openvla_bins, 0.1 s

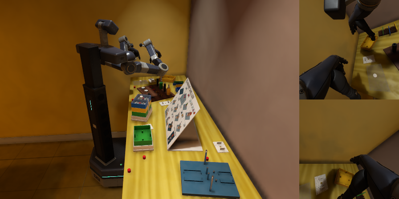R 47 -402 1973, 7 81 58, 53 -52 67, 96, tips 15 -18 120, 21 111 122, 4 113 122, -13 113 118, -28 110 98. L -146 -405 1986, 2 89 46, -77 31 -56, 72, tips 15 12 123, 16 -105 124, 6 -43 75, -10 -40 68, -22 -39 63. Base. Camera 795, -2 -89 -46

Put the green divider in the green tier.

131 131 127 128 126 127 255 128 128 128 128 128 128 128 128 128 128 128 128 128 128 128 130 129 129 128 125 127 173 128 122 129 128 135 129 128 128 128 128 128 128 128 128 125 128 128 128
